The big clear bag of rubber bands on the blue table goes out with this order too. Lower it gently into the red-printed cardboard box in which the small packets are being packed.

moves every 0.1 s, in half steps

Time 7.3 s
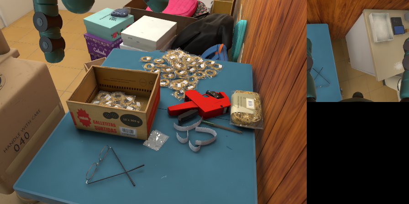C543 R483529311542575448423498436133t500420620i570540620m430540620e364480389

hold
R509508509500498498500t500502501i497499501m503499501
R523522523502494498500t500505502i494496503m506496503
R539538537503492496500t500503500i498499500m502499500
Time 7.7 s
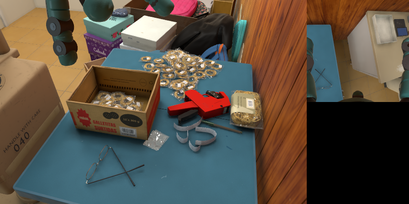C543 R487532314544574450425500434133t500422621i566538621m434538621e365480389

R553550551505488493500t500504502i494497503m506497503
R560556561507486493500t500498498i502501498m498501498
R563560562507486493500t500502498i499500498m501500498
R563562562507486491500
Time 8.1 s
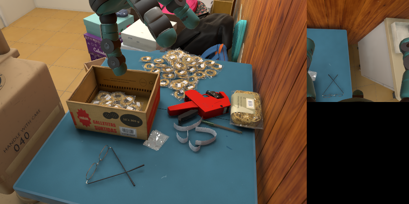C543 R500545327553574457432506427129t500424620i564537621m436537621e371481387

R561562563507486491500t500503499i499499498m501499498
R561560565507484493500t500504500i497498499m503498499
R561560567507484493500t500507502i493496502m507496502
R561562567507486493500t500515502i483490503m517490503
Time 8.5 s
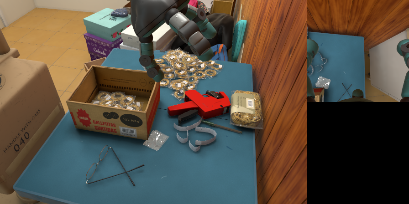C543 R514559342561572467441513421118t500430620i560535620m440535620e382482385

R559562565507486493500t500502500i498499500m502499500
R559562565507486493500t500499499
R559562565509486493500t500503499i496498499m504498499
R557562567509486493500t500499499i502501498m498501498
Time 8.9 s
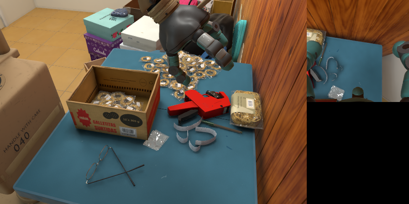C543 R527573356568570477450521416107t500435620i555532621m445532621e395487384

R557562565507486493500t500501499i501501499m499501499
R557562567507486493500t500507500i493496500m507496500
R555562567509486493500t500501500i499500500m501500500
R555562567509486495500t500504500i497498500m503498500
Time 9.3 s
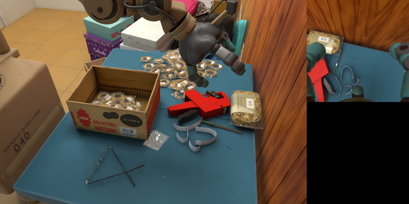C543 R540587371573567488460528413102t500438620i553530620m447530620e410494386

R555562567507488495500t500504500i496498500m504498500
R553564568507488493500t500512499i487493499m513493499
R554564570509486493500t500502500i499500500m501500500
R551562566509486495500t500501500i500500499m500500499
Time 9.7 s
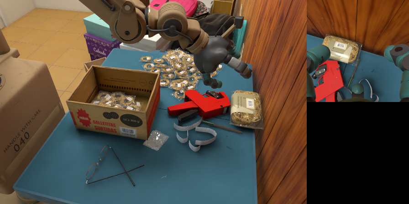C543 R552601386577564499470535411089t500444620i547527620m453527620e424505389

R549560564507488495500t500501500i501501500m499501500
R542550555505490495500t500501500
R530536542506492497500
R517520522
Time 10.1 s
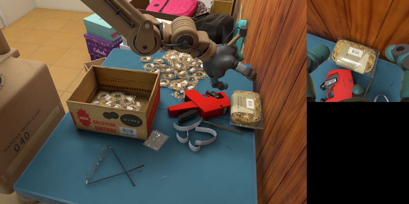C543 R560611397578562507477539411089t500445620i548527620m452527620e434516392

R505508507
R500500502
Ri501500500m499500500
hold
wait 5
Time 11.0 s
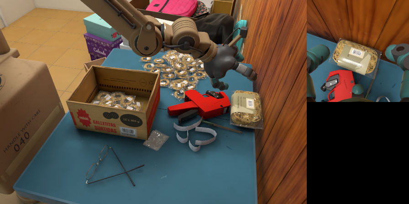C543 R560612397578562507477539411090t500445620i548528620m452528620e435517392

R498510500e500510498
R498526500e500528498
R500538500e500542498
R500542500e500544498
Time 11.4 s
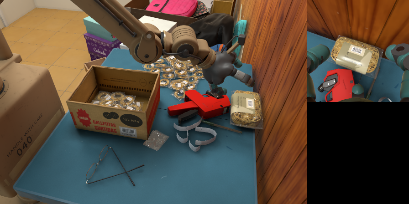C543 R560619398578562507477539411090t500445620i548528620m452528620e435523392

R500536500e500538498
R500524500e500526500
hold
hold
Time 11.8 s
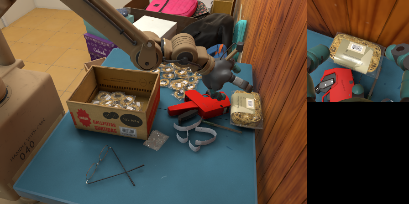C543 R560623398578562507477539411090t500445620i548528620m452528620e435529392

hold
hold
hold
R504520497
R510542497
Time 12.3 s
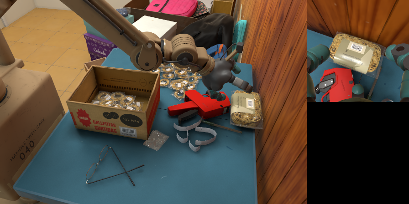C543 R561624397578562507477539411090t500445620i548528620m452528620e436530392

R514552496
R511554494
R511554494
R514554496
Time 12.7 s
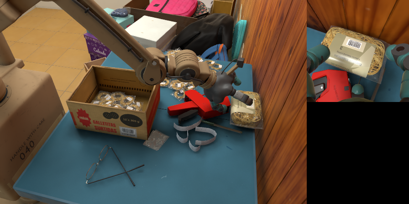C543 R564637396578562507477539411090t500445620i548528620m452528620e441539392

R514550496
R516542496
R520526499
R524510501
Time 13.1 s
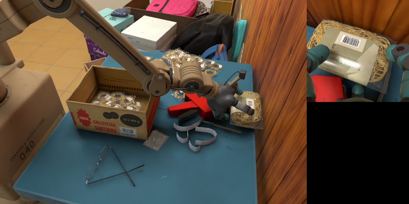C543 R567646396578562507477539411090t500445620i548528620m452528620e445548391

R527500503
R525500503502500498500t500502500i499499500m501499500
R516502502t500505500i496498500m504498500
R506502499500500498500m500500499
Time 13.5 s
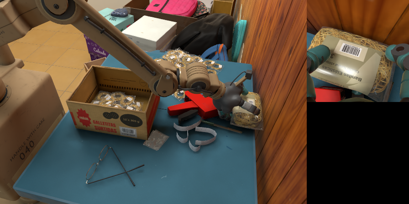C543 R572646396578562507477540411089t500446620i547527620m451528620e447551392

R504504499t500505500i496498500m499500500
R502506500t500505500i496498500
Rt500505500i496497500
R502506500t500505500i496497500m499500500
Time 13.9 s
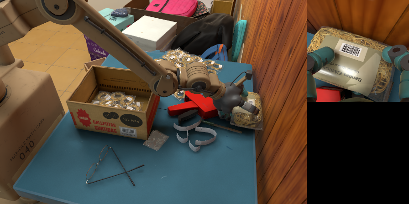C543 R572646396578562507476539411081t500452620i543525620m452528619e447551392

R502508500t500505500i495497500
R502508500t500505500i495497500
R502510500t500505500i495497500
R502510500t500505500i495497500
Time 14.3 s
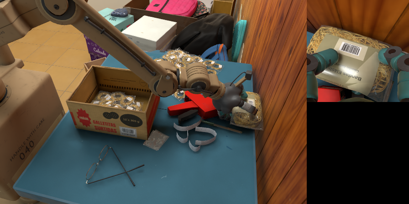C543 R571646396578562507476539411072t500458620i538522620m454527619e447551392

Rt500505500i495497500
Rt500505500i495497500
R504508499t500505500i495497500
Rt500505500i495497500
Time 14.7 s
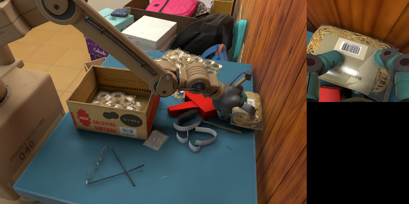C543 R571647396578563507476539411063t500463620i532519620m455526619e447551392

Rt500506500i495497500
Rt500506500i495497500
Rt500506499i495497499
Rt500507499i495497499
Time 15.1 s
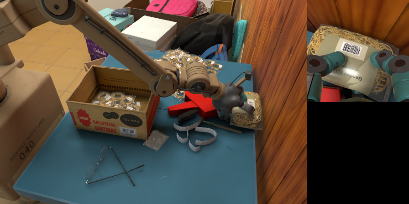C543 R571647396578563507476539411056t500468621i527516620m455526619e447551392

Rt500507499i494497499
Rt500502499
Ri494497500
Ri494496499
Ri493496499
Ri491495501
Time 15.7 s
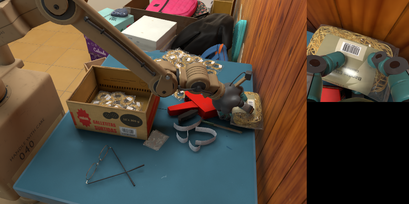C543 R571647396578562507476539411054t500468621i524514622m454526619e447551392

Rt500507497i488493497m506497500
Rt500517492i480488484m519489496
Rt500524485i473484469m530483488
Rt500525483i473484466m532481484
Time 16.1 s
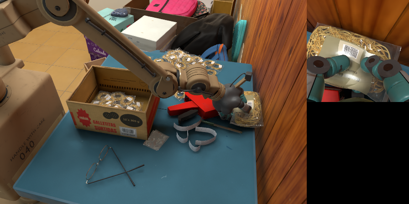C543 R572647396578562507477539411031t500478616i512507616m464521618e447552392

Ri477487472
Rt500514491i481489483m521488489
Rt500508496i486492493m513492494
Rt500504499i491495498m507496498
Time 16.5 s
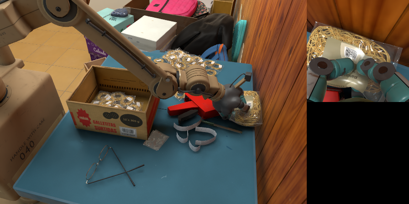C543 R572648396579561507477540411023t500481616i509505618m468518617e447552392

Rt500504499i491495496m506497499
Rt500508495i487492490m510494496
Rt500512492i483490485m515491493
Rt500515490i480489481m519489490
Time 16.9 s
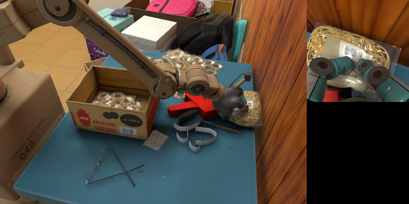C543 R572647396579561507477540411023t500481617i506504618m466519618e447552391

Rt500516489i479488478m522487488
Rt500520486i477487472m525486484
Rt500519486i477487471m526485483
Rt500519486i478487470
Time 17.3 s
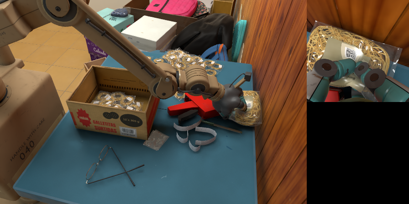C543 R572648396579561507477540411013t500486616i503502616m471517617e447552392

Rt500519486m524486483
Rt500517489i479488474m521488486
Rt500519486i477487469m522487484
Rt500520484i477487467
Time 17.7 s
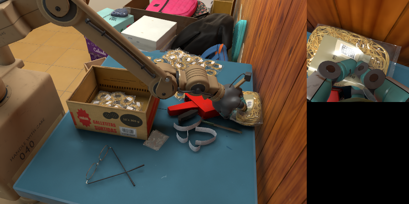C543 R572647396579561507477540411009t500488617i504502616m475514616e447552391

Rt500521483i476486466
Rm521488484
Rt500521482
Rt500521482i476486465m521488484
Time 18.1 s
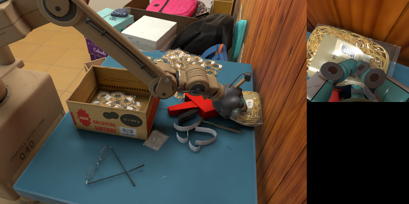C543 R572647396579561507477540411007t500489618i504503617m477513615e447552391

Rt500522482
hold
Rt500522481i475485464
Rt500523480m520488483
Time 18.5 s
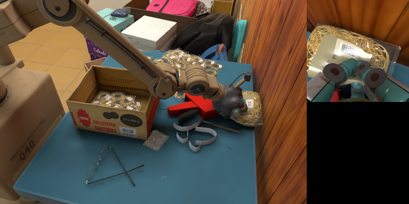C543 R572647396579561507477540411006t500490618i505503617m478513615e447552391

Ri474485463
hold
hold
Rt500523480
hold
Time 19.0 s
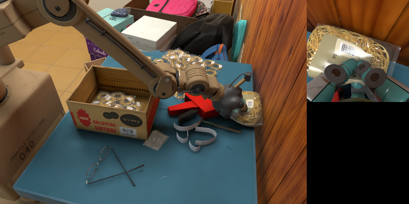C543 R572647396579561507477540411006t500490619i505503617m479512615e447552391

hold
hold
Rt500523479i474485462
hold
hold
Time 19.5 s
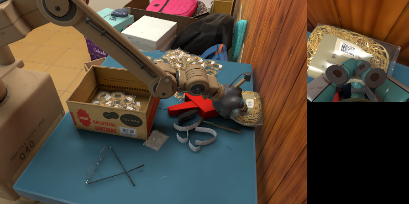C543 R572647396579561507477540411006t500491619i505503617m479512615e447552391

hold
hold
hold
hold
hold
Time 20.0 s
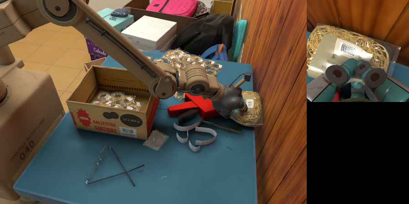C543 R572647396579561507477540411006t500491619i505503617m478512616e447552391

hold
hold
hold
hold
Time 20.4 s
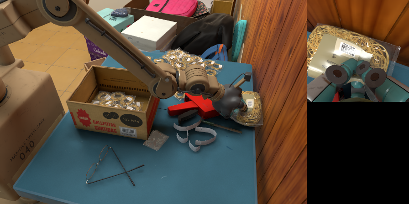C543 R572647396579561507477540411006t500491619i505503617m479512616e447552391

hold
hold
hold
hold
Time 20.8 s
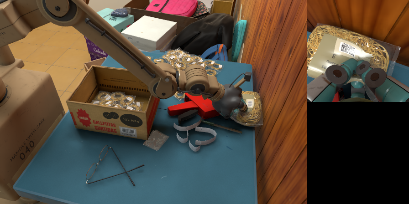C543 R572647396579561507477540411006t500491619i505503617m479512616e447552391

hold
hold
hold
hold
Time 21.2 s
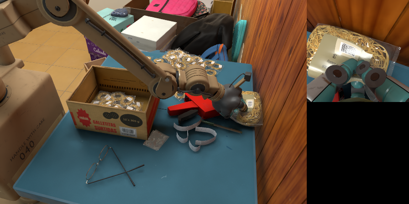C543 R572647396579561507477540411006t500491619i505503617m478512616e447552391

hold
hold
hold
hold
hold
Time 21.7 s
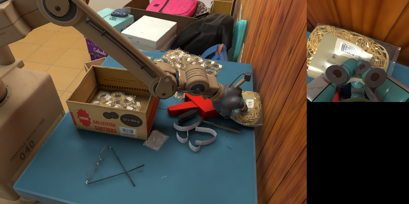C543 R572647396579561507477540411006t500491619i505503617m478513616e447552391

hold
hold
hold
hold
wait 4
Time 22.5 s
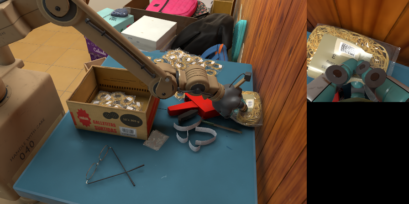C543 R572647396579561507477540411006t500491619i505503617m478513616e447552391

hold
hold
hold
hold
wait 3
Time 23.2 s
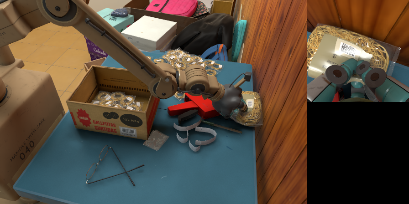C543 R572647396579561507477540411006t500491619i505503617m478513616e447552391

hold
hold
hold
hold
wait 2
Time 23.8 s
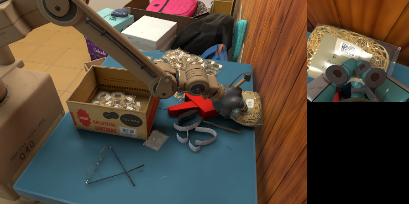C543 R572647396579561507477540411006t500491619i505503617m478513616e447552391

hold
hold
hold
hold
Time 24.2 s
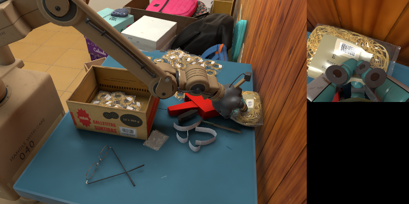C543 R572647396579561507477540411006t500491619i505503617m478513616e447552391

hold
hold
R504496501t500521482i476486467m519489484
R506492501t500512490i484491484m519489492
